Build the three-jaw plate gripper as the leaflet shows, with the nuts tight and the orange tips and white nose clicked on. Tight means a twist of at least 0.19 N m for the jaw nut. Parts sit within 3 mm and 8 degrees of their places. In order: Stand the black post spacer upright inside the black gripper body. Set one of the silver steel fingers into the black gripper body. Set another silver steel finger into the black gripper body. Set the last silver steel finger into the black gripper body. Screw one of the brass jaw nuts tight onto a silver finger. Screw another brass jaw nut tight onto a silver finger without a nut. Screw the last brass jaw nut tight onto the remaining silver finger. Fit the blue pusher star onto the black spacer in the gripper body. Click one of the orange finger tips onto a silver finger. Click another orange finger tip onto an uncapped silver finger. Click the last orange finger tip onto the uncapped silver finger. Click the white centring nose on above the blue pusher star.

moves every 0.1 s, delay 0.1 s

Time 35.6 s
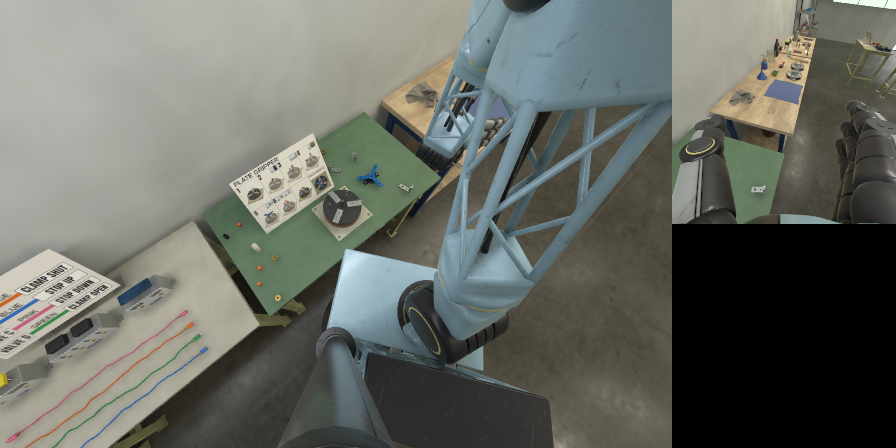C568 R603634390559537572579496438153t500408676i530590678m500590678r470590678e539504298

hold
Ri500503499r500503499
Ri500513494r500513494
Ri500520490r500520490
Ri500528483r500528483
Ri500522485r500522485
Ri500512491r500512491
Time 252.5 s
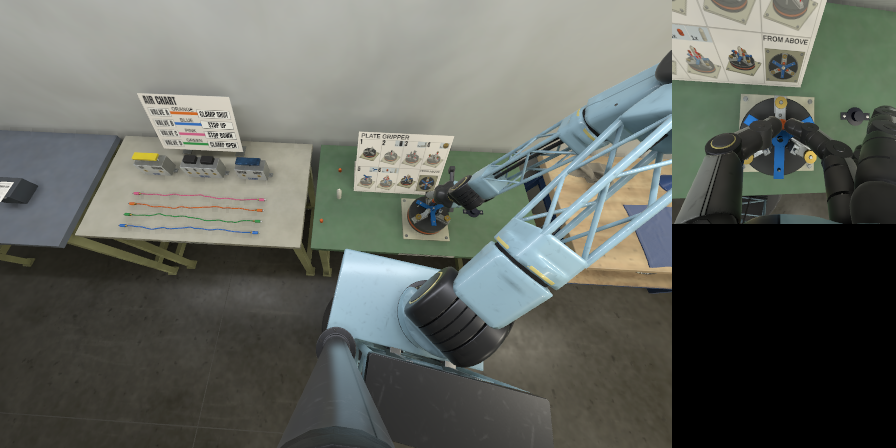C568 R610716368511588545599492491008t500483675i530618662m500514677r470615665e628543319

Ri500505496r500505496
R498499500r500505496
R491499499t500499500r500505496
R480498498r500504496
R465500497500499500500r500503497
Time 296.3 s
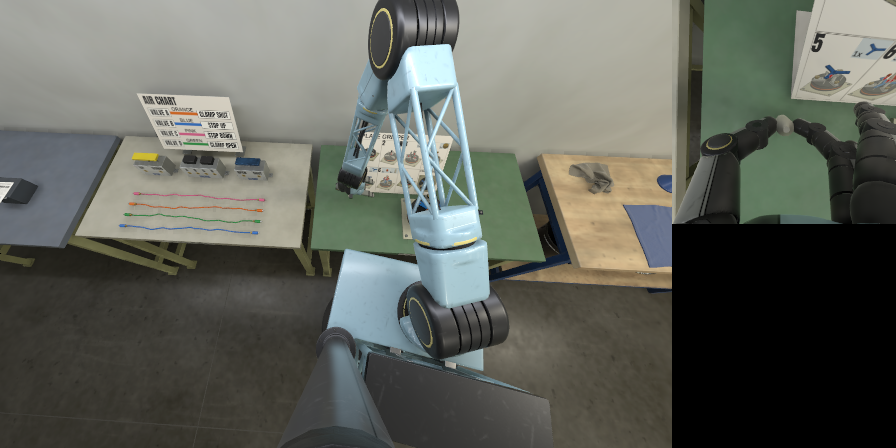C568 R522735391506593536600496494018t500479676i530599675m500521678r470600674e531558357

R552483489500503500500
R552483488499503501500
R552483488499503501500
R552483488500503500500e541482488
R552483487500503499500
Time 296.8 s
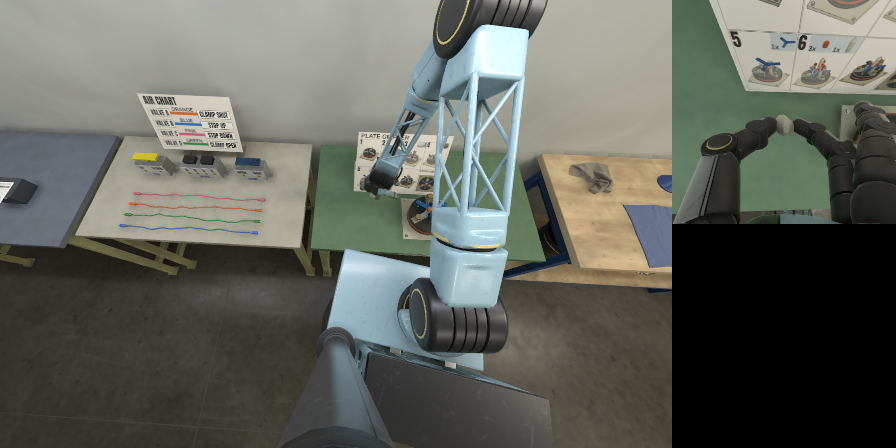C568 R548727384507593535599497489018t500479676i530599675m500521678r470599675e557549354

R551483486500503500500
R552482486500503500500
R552482485500503500500
R551482484500504500500
R550482484500504500500
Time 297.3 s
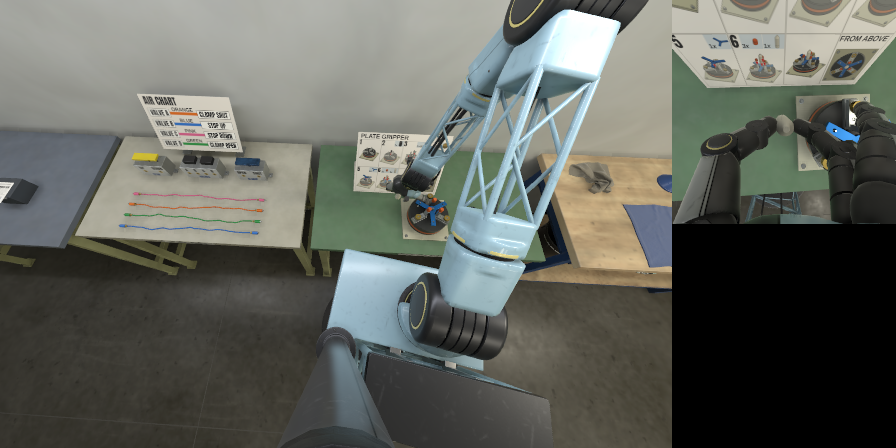C568 R575717376509593535599496484018t500480676i530599675m500521678r470599675e578540345

R550481483499504500500
R550481481499504500500
R548482480500505500500
R544487479500505500500
R539493480500504500500
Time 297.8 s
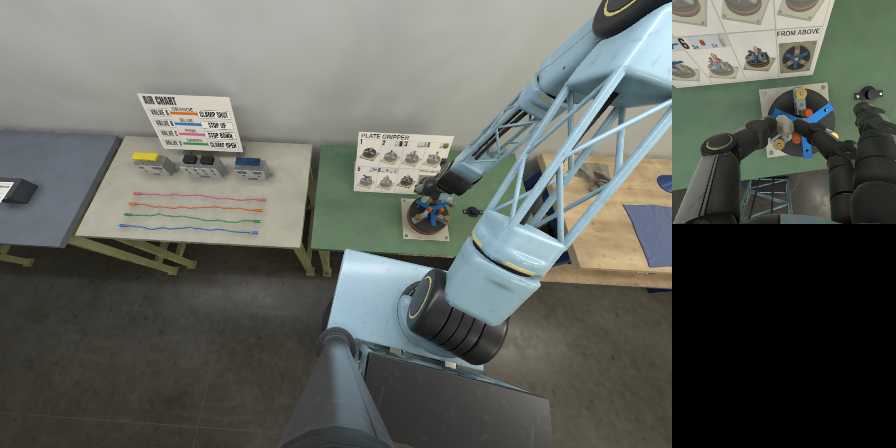C568 R598709367511593534597496477018t500480676i530599675m500521678r470599675e597530329

R527504486500503500500
R516513492
R506516497500501499500
R501513499
R500506500
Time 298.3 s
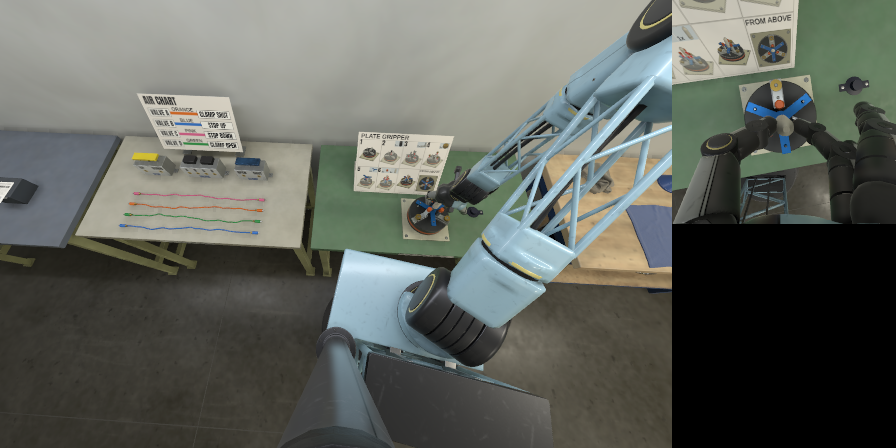C568 R610712361513593534596496473018t500480676i530599675m500521678r470599675e608533324

hold
R500500500
hold
hold
hold
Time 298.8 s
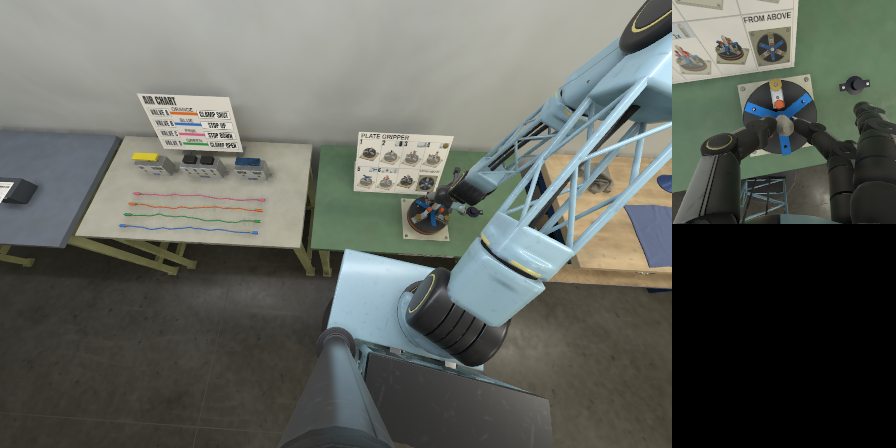C568 R610713361514593534596496473018t500480676i530599675m500521678r470599675e609534326

hold
R498500500499500499500
R497501501499500497500e481499512
R497503501
R498505500
R501505499
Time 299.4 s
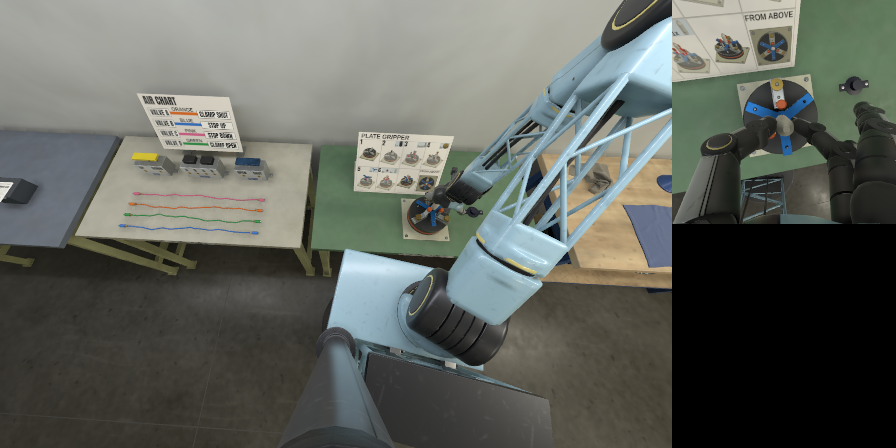C568 R609714361516593533596493473018t500480676i530599675m500521678r470599675e605534329

R502504500
R500503500
R499503500
R500504499
R500505500
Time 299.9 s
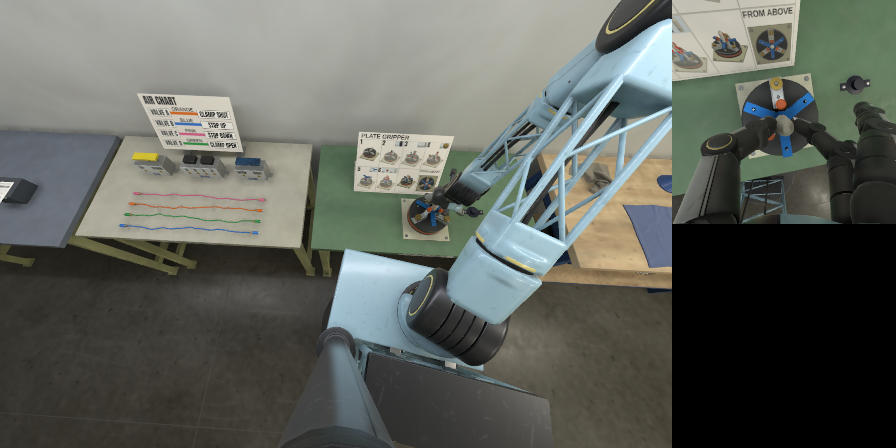C568 R609716361516593533596493473018t500480676i530599675m500521678r470599675e605537331

R500505500
R499506500
R500506499
R500506500
R500506500
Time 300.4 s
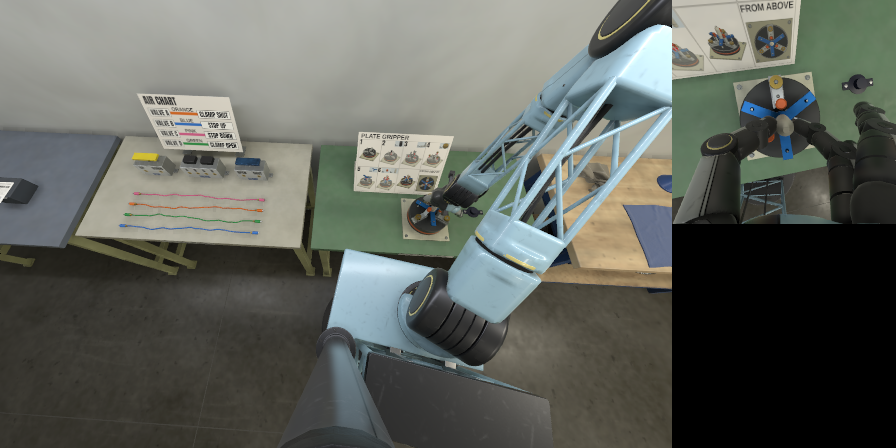C568 R609719361516593533596493473018t500480676i530599675m500521678r470599675e606540333

R500499500
hold
hold
R499499499
hold
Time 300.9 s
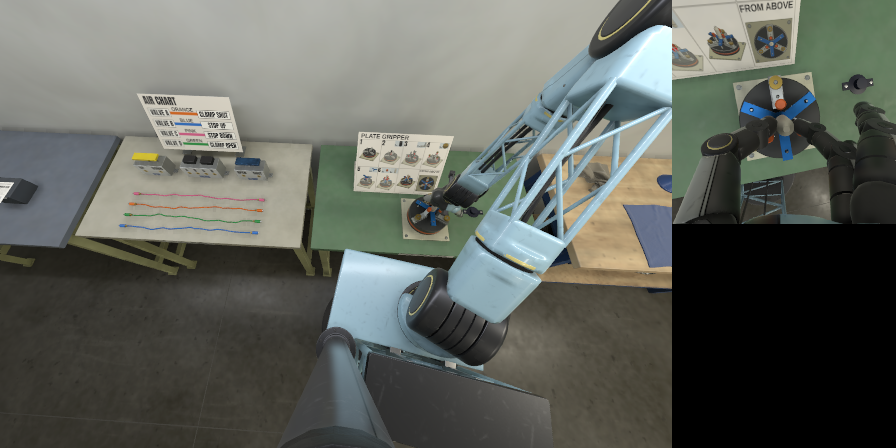C568 R609719361516593533596493473018t500480676i530599675m500521678r470599675e606540333

hold
R499499500t500515494i500500499m500474489
R499498500t500521491m500466484
Ri500499500m500465483r500499500
R499497499t500522490i500496501
Rr500499500
Ri500497501r500497501
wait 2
R500499500
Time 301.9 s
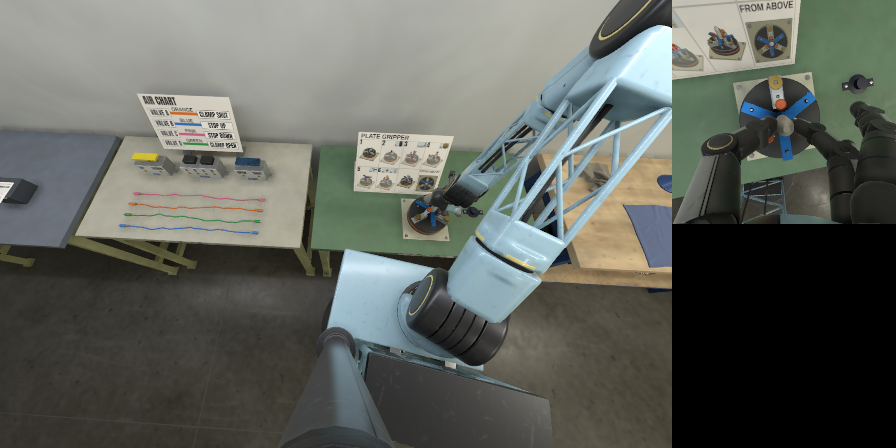C568 R609719361516593533596493473017t500480676i530595676m500521678r470596676e606540333

hold
R500499499
hold
R500500500
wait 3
Rt500515494m500474489
Rt500504499m500492498
Rt500499500m500500501
Rm500501500
Rt500500499
Rt500500499m500500499
R500500500t500497499i500502499m500503499r500502499
Rt500491500i500512494m500507500r500512494
Rt500491500i500520489m500507500r500519489
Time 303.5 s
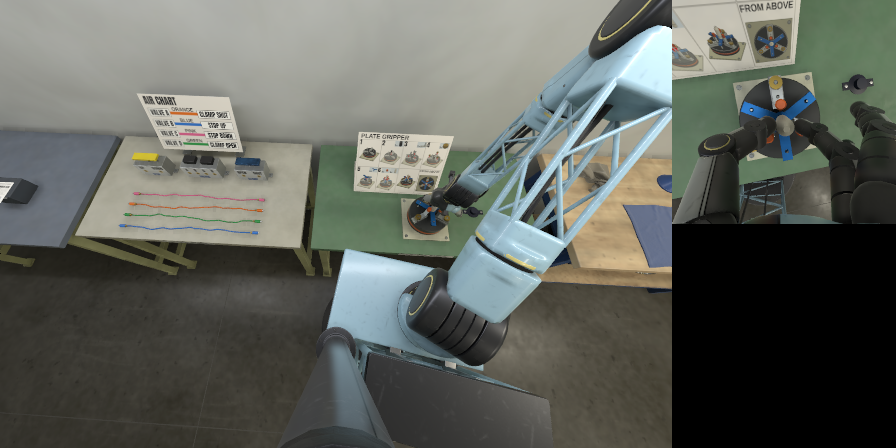C568 R610719361516593533596493473024t500477675i530595675m500524678r470596675e607540333

Rt500494500m500503500r500519488
Rt500498500i500515490m500499500r500516489
Ri500512491r500511491
Ri500509493r500507494
Ri500505495
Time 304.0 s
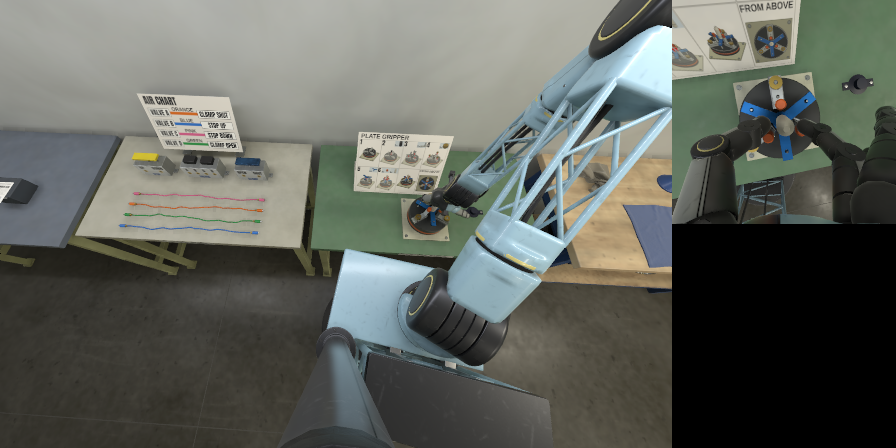C568 R610719361516593533596493473035t500470675i530621660m500528678r470621660e607540333

Ri500503498r500503497
R500497500r500503497
R499487500r500503497
R499475499r500503497
R498463497r500507494
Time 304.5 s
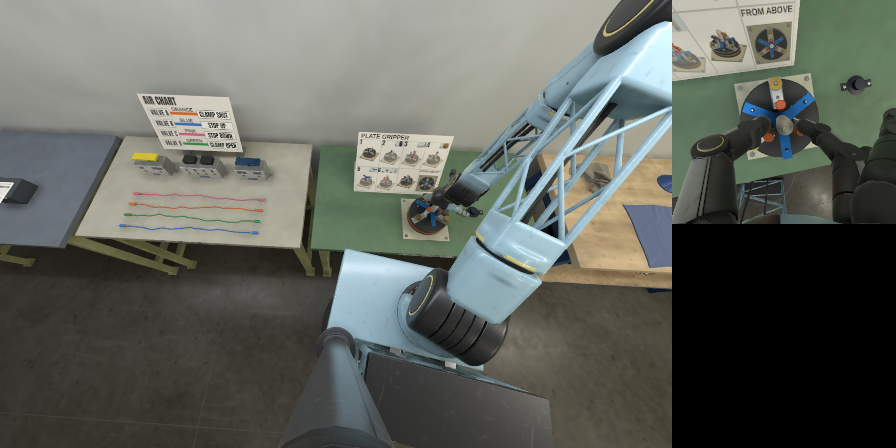C568 R609716361516593533596493473035t500470675i530625657m500527678r470618663e605538331

R498457495t500498500m500503500r500507494
R497457494499500500500t500494500m500506500r500508493
R496461493t500491500m500509500r500503497
R496467493t500489500m500511500
R497474493t500488500m500512500
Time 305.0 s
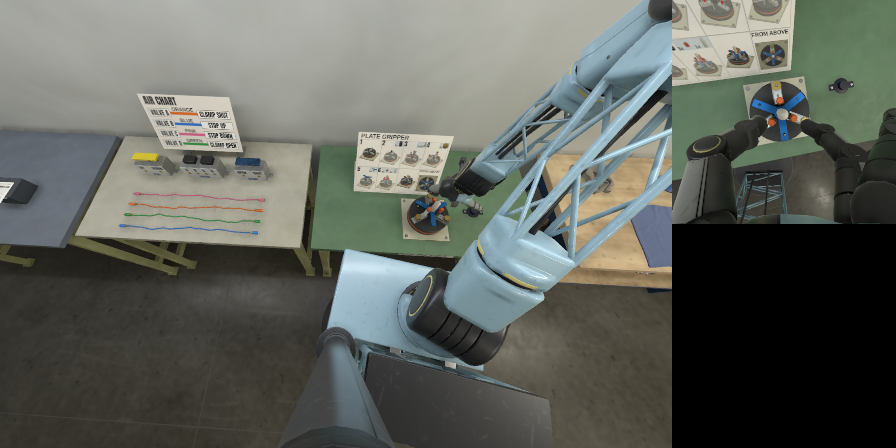C568 R608695358516593533596493472047t500464676i530625657m500534678r470625657e594519316

R498483495t500488500m500512500
R499490498t500487500m500512500
R500495499t500487500m500512500
R500498500t500487500m500512500
Rt500488500m500512500
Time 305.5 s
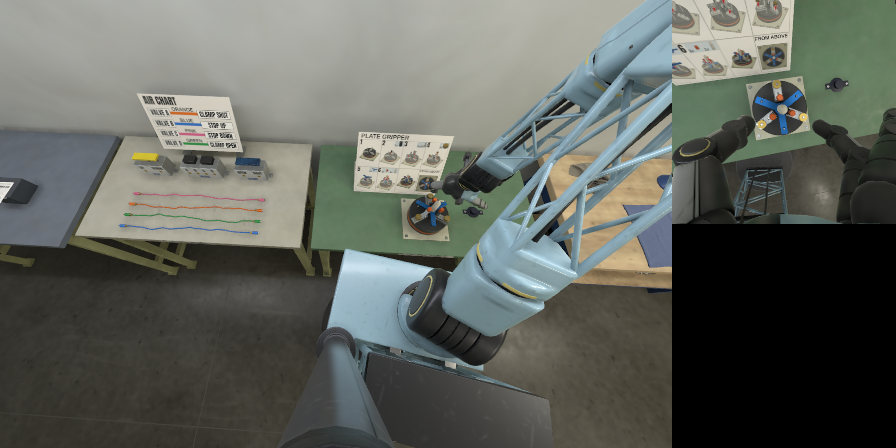C568 R607688356516593532596493472082t500447676i530625657m500552678r470625657e589512307

Rt500488500m500511500
Rt500488500m500511500
Rt500487500m500511500
Rt500489500m500512500
Rt500492500m500512499
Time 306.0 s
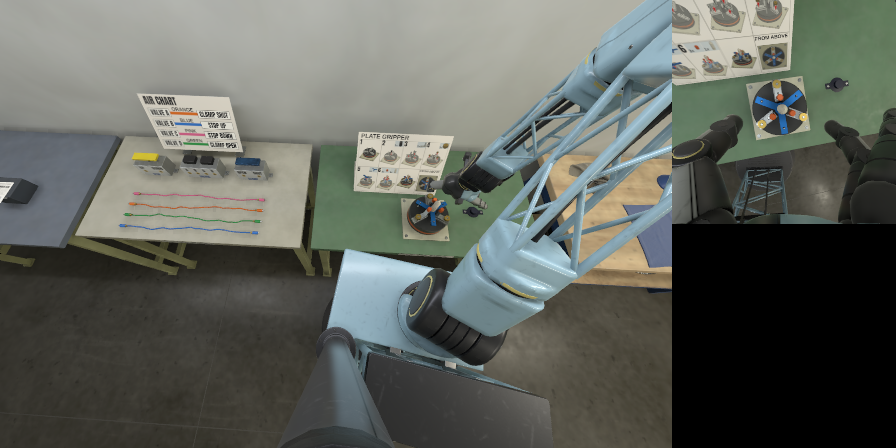C568 R607688357516593532596493472117t500429676i530625657m500569679r470625657e588512307

Rt500487500m500511500
Rm500511500
Rt500488501m500511500
Rt500490500m500508500
hold
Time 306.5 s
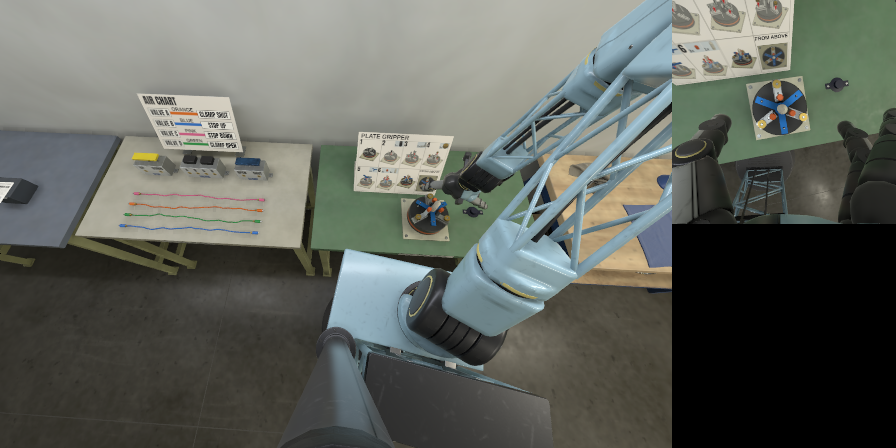C568 R607688357516593532596493472152t500413677i530625657m500588678r470625657e588512307

Rt500496499
hold
hold
hold
hold
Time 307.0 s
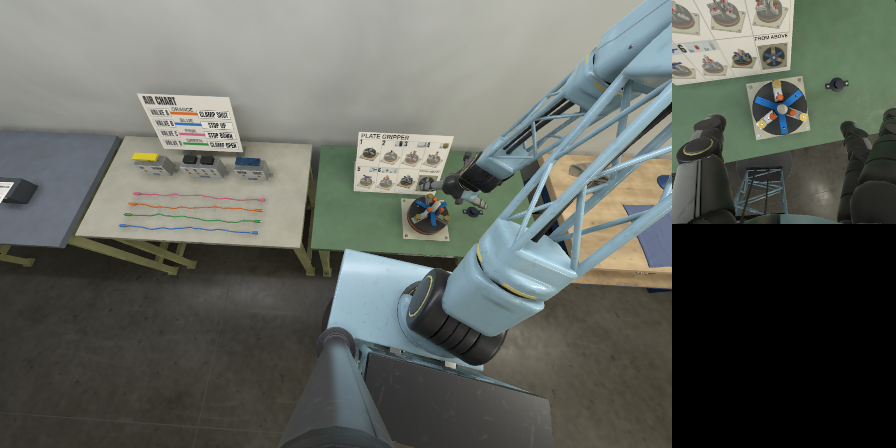C568 R607688357516593532596493472153t500408676i530625657m500591678r470625657e588512307

hold
hold
hold
hold
hold
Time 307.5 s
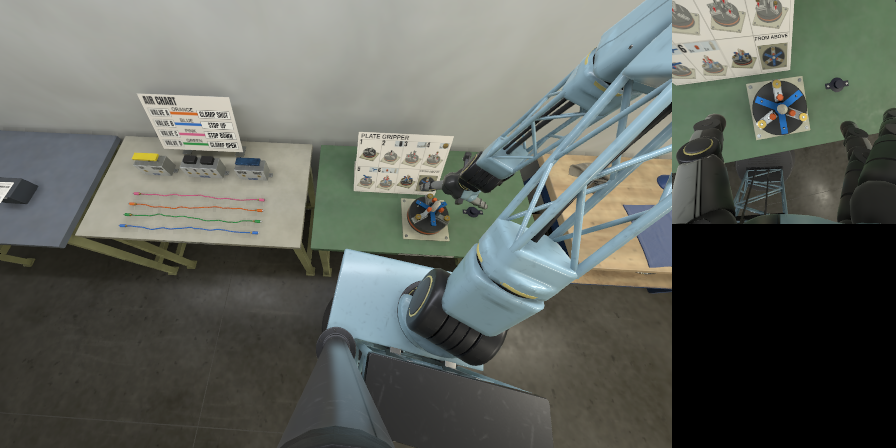C568 R607688357516593532596493472153t500408676i530625657m500591678r470625657e588512307

done
